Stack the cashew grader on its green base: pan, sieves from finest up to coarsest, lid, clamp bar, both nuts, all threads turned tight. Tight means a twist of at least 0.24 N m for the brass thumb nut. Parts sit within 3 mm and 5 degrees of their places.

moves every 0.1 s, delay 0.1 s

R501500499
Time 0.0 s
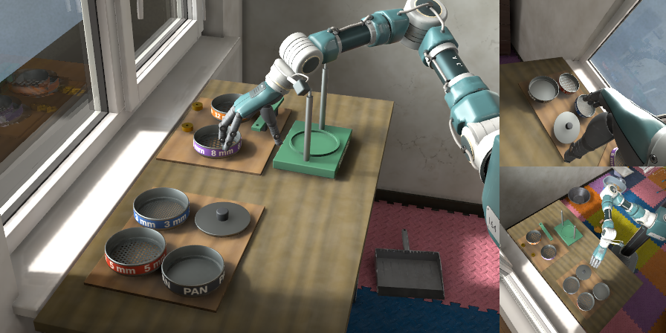C533 R503695581500600500401500485096t515488623i521606624m504606625r487607622l472604602e598644628

hold
Ri501500500r500489501l500498501
Ri502500500m501500500r500458494l502476507
Ri502500500m502500500r502437467l506446496
Rm502500500r503451448l507440468
Rl505463455
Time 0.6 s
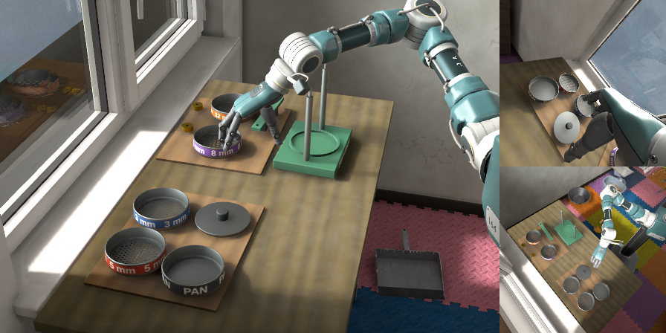C533 R503695581500600500401500485096t515488623i523605624m505606625r488561613l474575609e598644628

Rl501490466
Rl500500486
Rr500500495l500501494
R501501500
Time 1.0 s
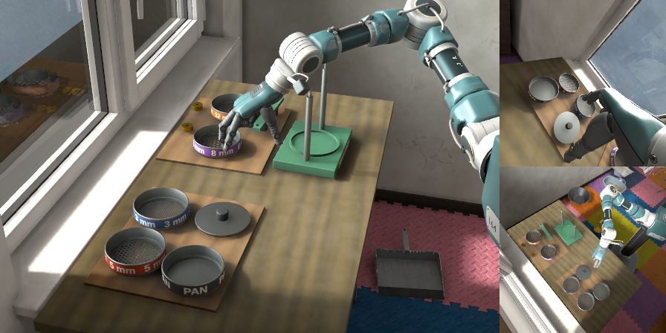C533 R503695581500600500401500485096t515488623i523606624m506606625r490540571l478538563e598644628

R502501502500501500500
R502502507500502500500
R504503512500504501500
R505505517500506501500e510509507
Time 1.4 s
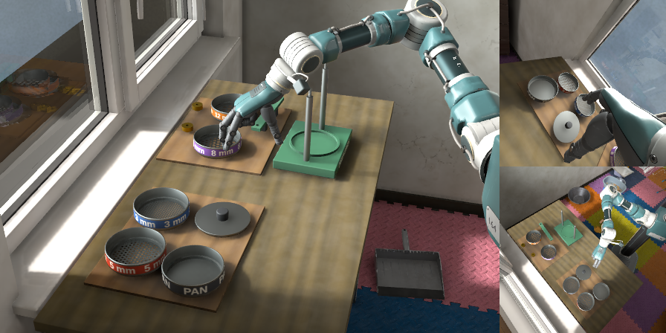C533 R503696582500600500401500486096t515488623i523606624m506606625r490540566l479539560e598645628

R506507520499507501500e511511507
R506510522499508500500e512515509
R507513524498508500500e512519510
R508516524498509500500e513521510
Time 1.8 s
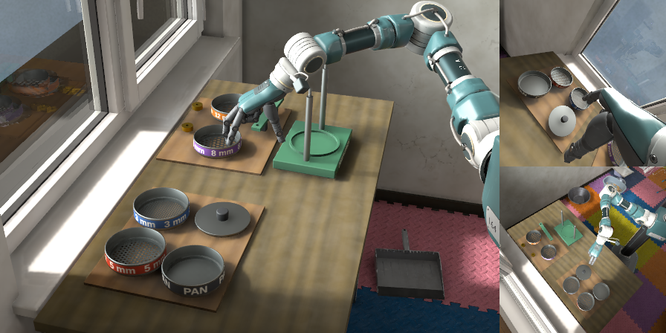C533 R505698591499600498400499496096t515488623i523606624m506606625r490540566l479539560e603650632

R508519522498509500500
R507522517498509500500
R505525512497509500500e506532508
R503527506497508500500e501535506
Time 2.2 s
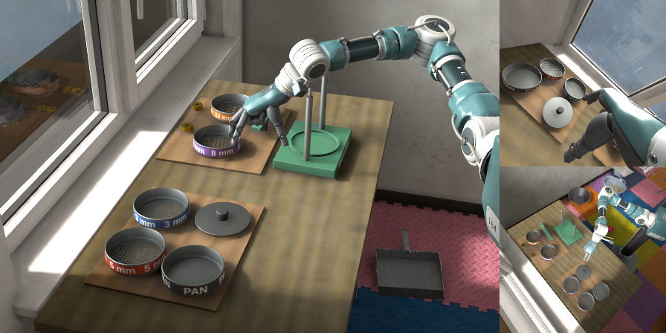C533 R507706600499600495400499509096t515488623i523606624m506606625r490540566l479539560e608660636

R500529500496506499500e499537505
R497528492497505500500e492536503
R494527484497504500500e488537500
R491524475498502501500e482534497
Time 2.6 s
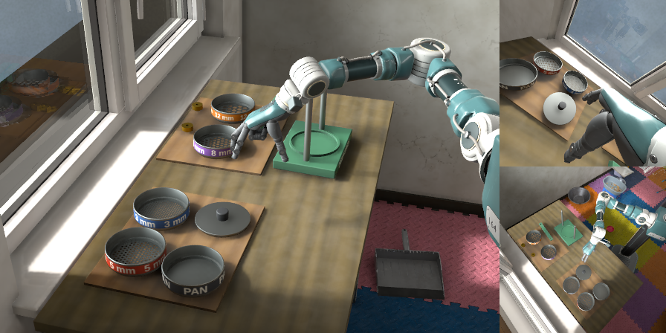C533 R507717601498599489402500519096t515488623i523606624m506606625r490540566l479539560e607675638

R489521469e479531494
R486515463500499502500e474526491
R485512459500498503500e472522489
R483506456501497504500e469516487
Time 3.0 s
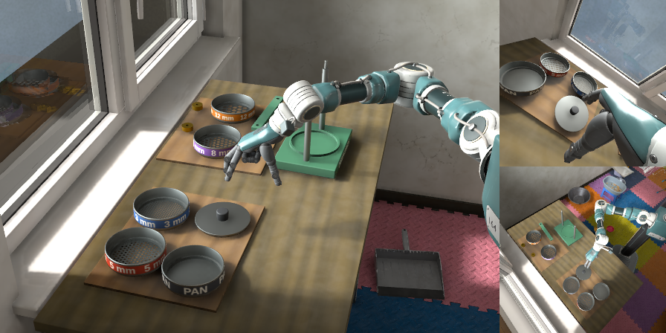C533 R502726589497599487402499520096t515488623i523606624m506606625r490540566l479539560e598688635

R484501454503497505500e467511485
R485496454504496506500e467506484
R487493455504496507500e469502484
R488490457504496507500e470499483
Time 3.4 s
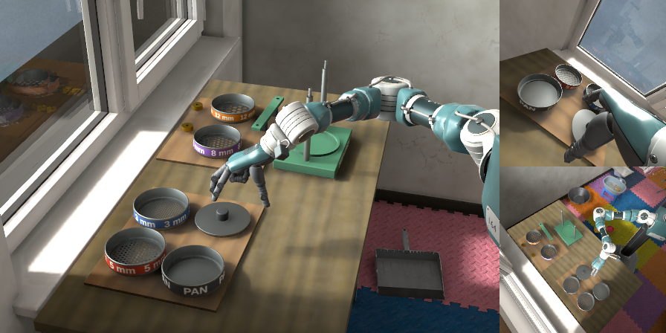C533 R495727571491599490402492515096t515488623i523606624m506606625r490540566l479539560e585693628

R489488460504496507500e472495483
R491487464505496507500e475494484
R493486469505496507500e479490487
R495487472504496507500e483491489
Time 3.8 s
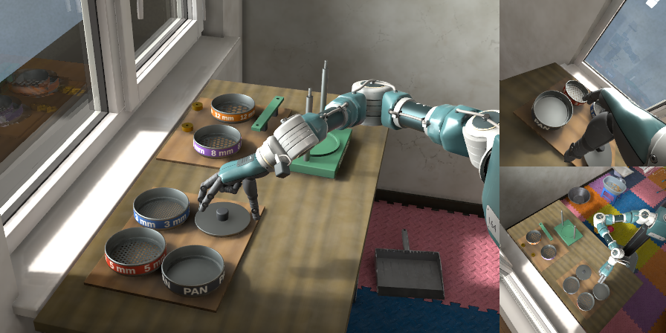C533 R490722555481598495402482509096t515488623i523606624m506606625r490540566l479539560e573692621

R496488477503497506500e486492490
R498491482503498505500e488494490
R499493487503499504500e492495494
R500496491e495494497
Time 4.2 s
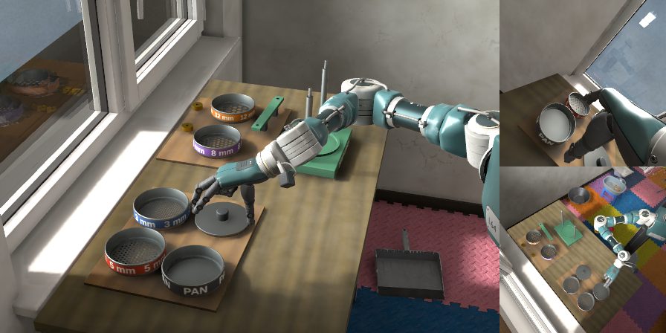C533 R488717545473596499404473504096t515488623i523606624m506606625r490540566l479539560e566688616

Re498497499
hold
R501500499
hold
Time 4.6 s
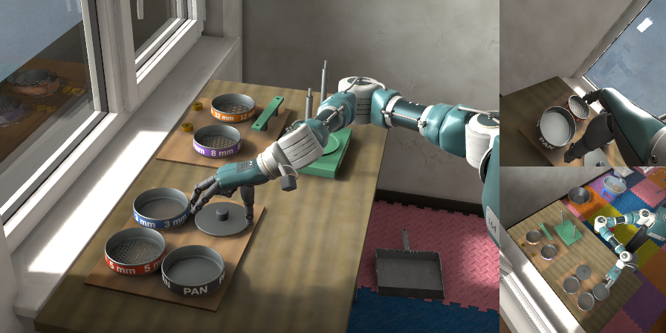C533 R487716543471596501404471503096t515488623i523606624m506606625r490540566l479539560e565687615

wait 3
R502500499
hold
hold
R501500499i500498501
R499496500t500506501i500491501m500494500
R495493502t500511501i500486501m500488500
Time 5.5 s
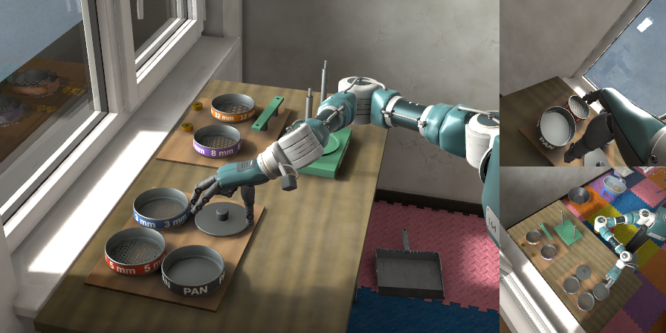C533 R487715543471596501404471503096t515488623i523605624m506606625r490540566l479539560e565687615

R489495506t500512501i501488500m500488500
R486502508t500513500i501490500m500488500
R487513507t500512500i500489500m500488500
R492525504t500513500i500489500m500488500
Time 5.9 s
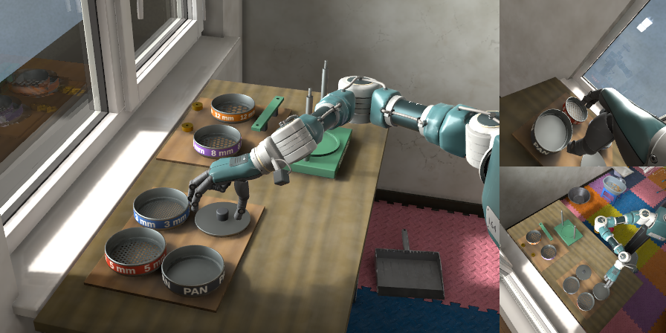C533 R483714545471596501404471503074t515502624i524589626m506592625r490540566l479539560e564687615

R500537500t500513500i500489500m500488500
R508544496500499501500t500511500i500488500m500488500
R514544493t500510500i500494500m500488500e505515501
R517540491t500508500i500494500m500495500e504513500
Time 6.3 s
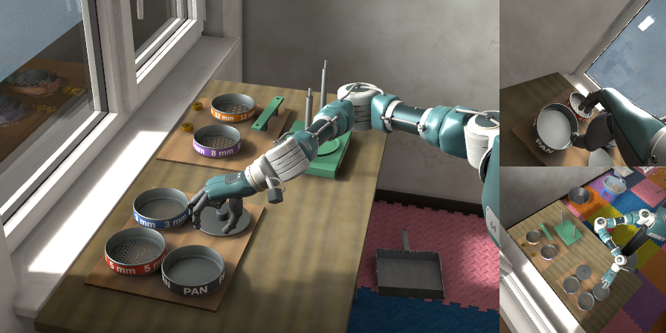C533 R482727546471596501404471502043t515517624i524574626m506577625r490540566l479539560e565692615

R514529492t500503500m500496500e502510499
R510518494t500499500i500498500m500499500
R505508497t500505499i499496499m500495499r500500499l500500499
Rt500502500i500499500m500499500r500501500
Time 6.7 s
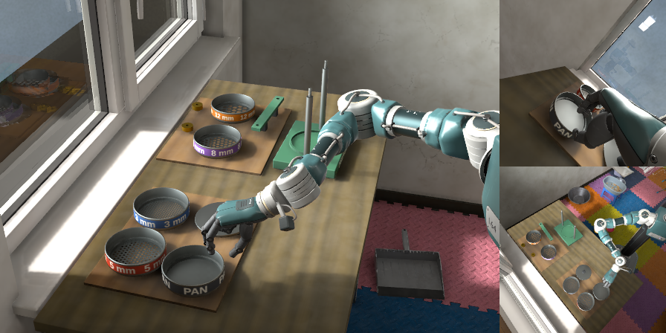C533 R487740543471596500404471502031t515523624i524569626m506570625r490540566l479539560e567696615

hold
Ri500502500l501500500
R501501499t500502500i500497500m500497500
R501505500t500505500i500494500m500495500
R501512500501501500500t500505500i500495500m500495500
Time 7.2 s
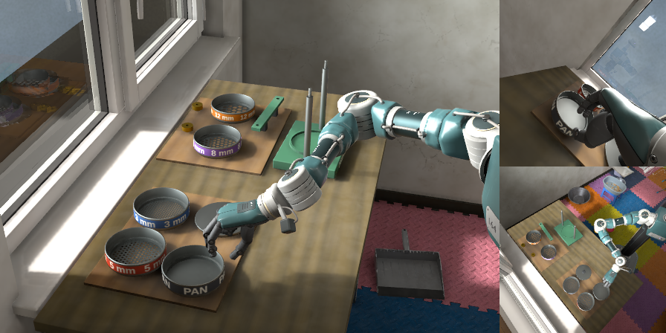C533 R487741543471596500404471502027t515526624i524568625m506568625r490541566l479539559e567697615

R501521500t500505500i500494500m500495500
R501527500t500504500i500494500m500495500
R501525500t500504500i500494500m500495500
R501517499t500504500i500494500m500495500
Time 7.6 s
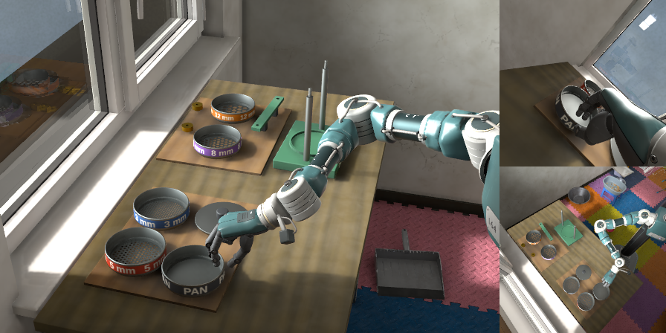C533 R487748543471596501404471503013t515532624i524560626m506561625r490541566l479539559e567700614

R501508499t500504500i500494500m500495500
R501503499t500505500i500494500m500495500
Rt500505500i500498499m500495500
Rt500505500i499499499m500496500
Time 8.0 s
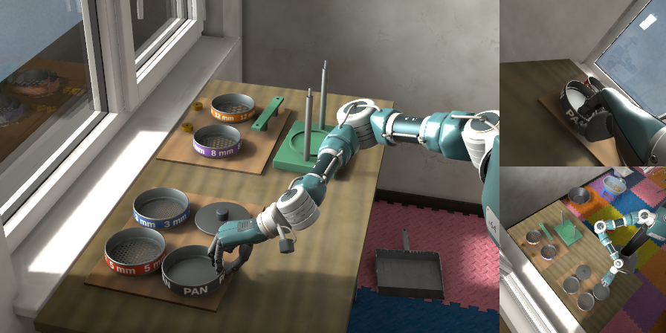C533 R487753543471596501404471503002t515537624i524554626m506555626r490541566l479539559e567702614

Rt501508497i498491497m500496498r500500499
Rt503526488i496484493m499490493r500500497l500500498
Rt506540477i494478489m498484489
Rt507543474i494479489m499483489r500500497l500500497
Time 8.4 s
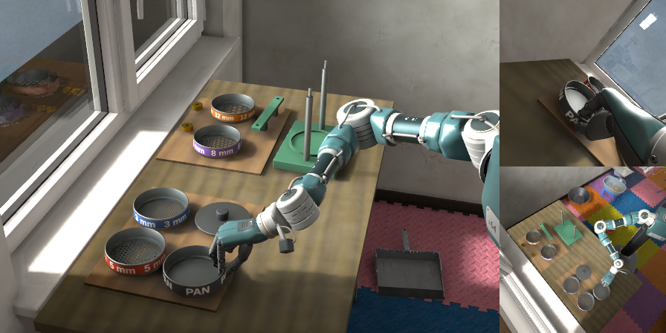C533 R487753543471596501404471503000t515537625i524550626m506551625r490541565l479539559e567702614

Ri494482490m498482488r500500497
Rt507535481i496486493m498484490l501501498
Rt506531484i496487494m499485491r500500497l501501498
Rt506529485i496487494l500501498
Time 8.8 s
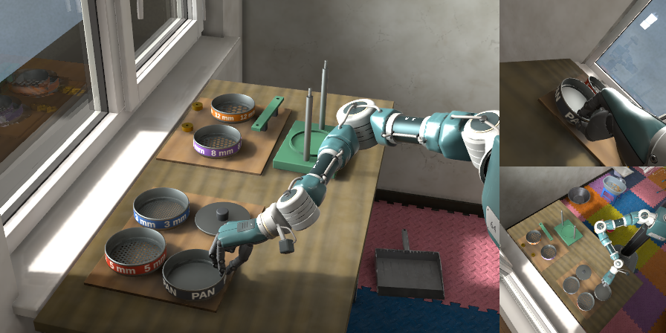C533 R487753543471596501404471503000t514540624i523549625m506553625r490541562l479539556e567702614

Rt507533483i496485493m499483490r500500497l500500498
Rt508537479i495483491m500481488l500500498
Rt509540476i494481490m500480487r499501497l500501498
R501498499t507534481i494485492m499483489
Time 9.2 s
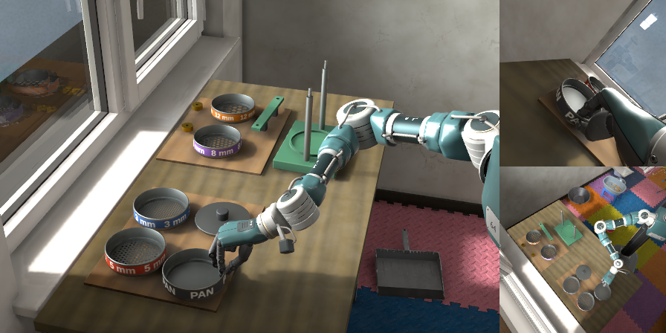C533 R487753543471596501404471503000t514539624i524549625m506553625r491541558l479540553e567702614

Rt506529485i495487494m499485491l500501499
Rr500501499l500501499
hold
Rt507532484r500502499
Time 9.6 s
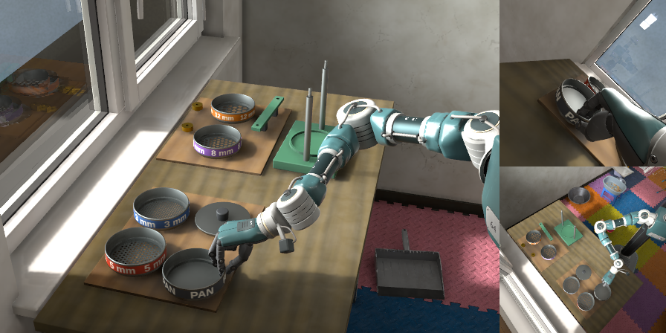C533 R487753543471596501404471503000t514539624i524549625m505553625r490542556l478542551e567702614

R501497500t508537479i494483492m500482489
R501492500t507531484i495486494m500485491
R501482499t507530486i495487494
R501471499t507530485i496486493e498486503
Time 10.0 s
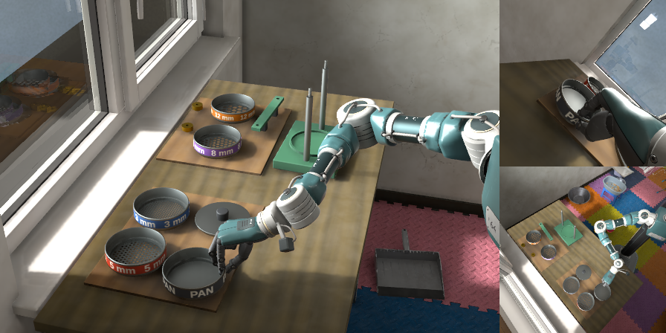C533 R487752544471596501404471503000t514539624i523550626m506553625r490543556l478542551e567702614

R501462499t508534482i498482491m497484490e498482504
R501460499t508538478i499480490m497483489
R501466499t508541475i495478489m497481487
R501477499500500501500i494481490m497480487
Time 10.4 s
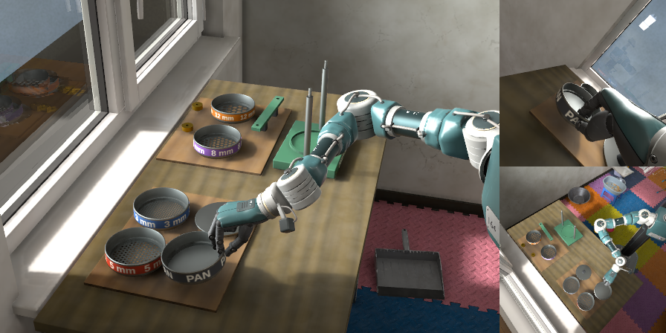C533 R487738543471596501404471503000t515539624i524550625m507552625r490543556l478542551e566696615

R501487499i494482491
R501494499
hold
hold
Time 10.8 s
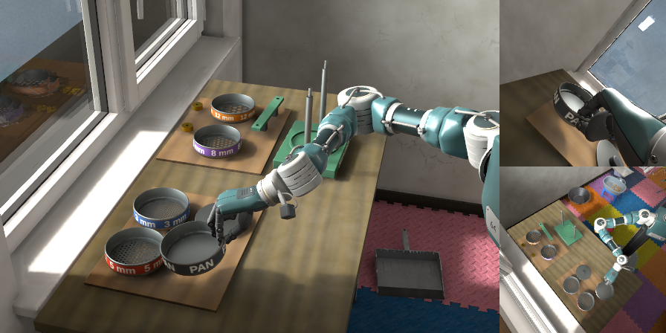C533 R487732543471596501404471503000t513540623i523550625m506553625r490543556l478542551e566694615

hold
R501499499500500502500
B500500499
B501500493
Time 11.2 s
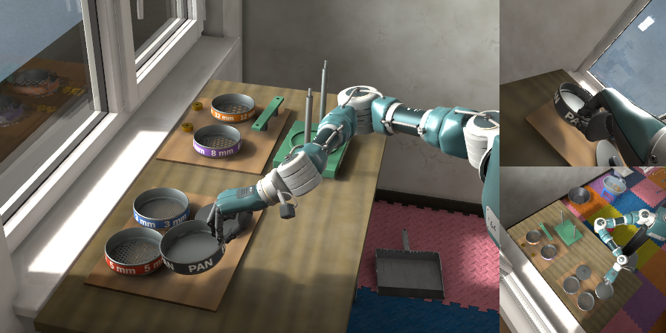C533 R487732543471596501404471503000t513540623i523550625m506553625r490543556l478542551e566694615

B502500480
B503499465
B504499451
R502499500 B505498440
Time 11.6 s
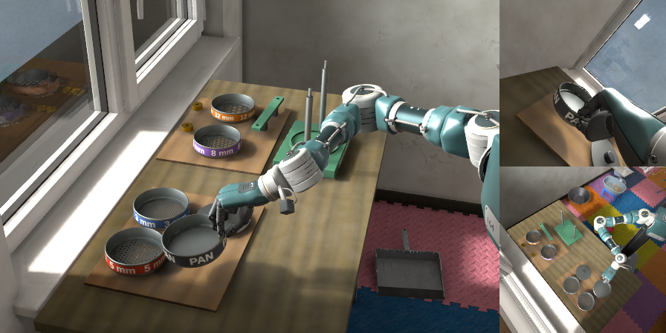C533 R488732551470595503405470507000t513540623i523550625m506553625r490543556l478542551e571694619

Rt511540475m498478485 B506498431
B506498426
B507498423
B507498424
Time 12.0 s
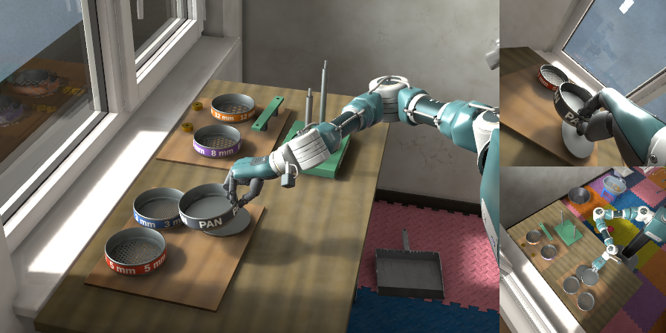C533 R495732581472595508408470525000t514540623i523550625m506553625r490543556l478542551e589694632

B506498427
B505498433
R501499498500500501500 B505499441
B504499452
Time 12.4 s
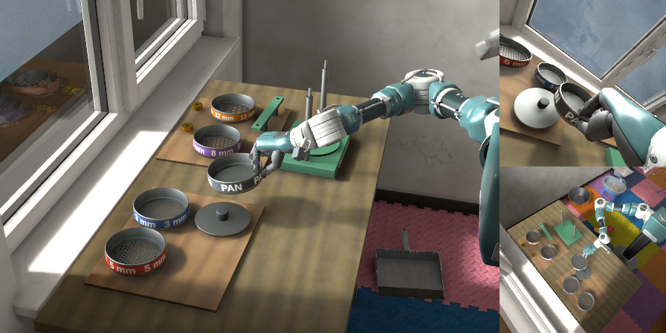C533 R510732611474595514415470544000t514540623i523550625m506553625r490543556l478542551e613694641

B503499465
B502499480
hold
hold
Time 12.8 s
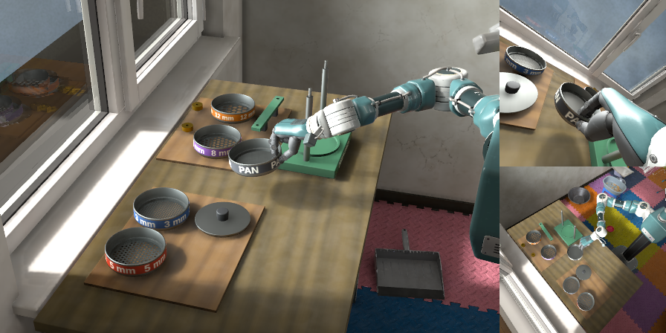C533 R520732626475596517421470554000t514540623i523550625m506553625r490543556l478542551e625694644

hold
hold
hold
R502492500
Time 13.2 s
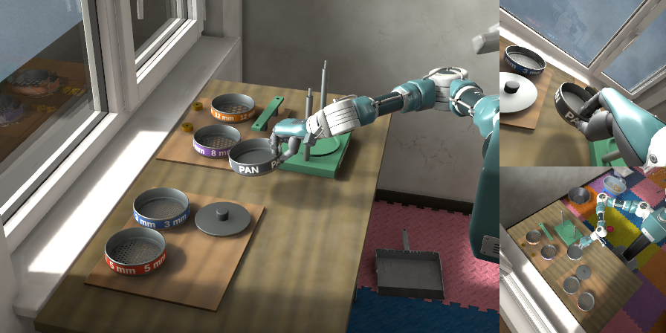C533 R520732625476596517421470553000t514540623i523550625m506553625r490543556l478542551e625694644

R504482501
R507466504500501501500
R510454507
R512446510501501501500
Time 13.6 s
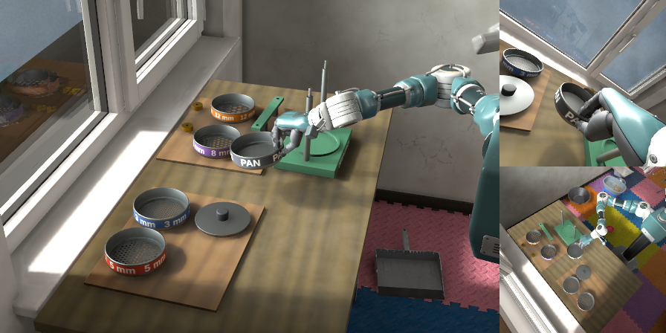C533 R521725627476596516421471554000t514540623i523550625m506553625r490543556l478542551e626691645

R513444511501501501500e510478503
R515444513501502500500e511477503
R517445515
R520448518500501501500
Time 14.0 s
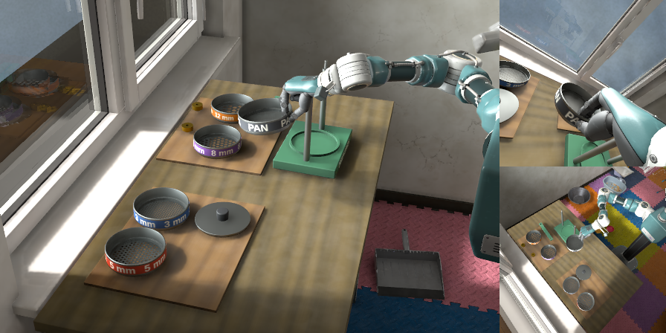C533 R526703632476595517422470555000t514540623i523550625m506553625r490543556l478542551e630682646

R523450521500501501500
R529455523500502501500t511540476
R534461525
R541472527501502500500
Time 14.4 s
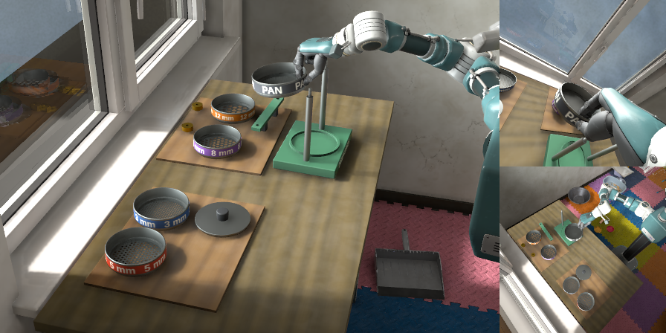C533 R536682641476596517423471557000t514540623i523550625m506553625r490543556l478542551e638676647

R546481529
R549493528501501501500
R550503527500501501500
R549514524500502500500
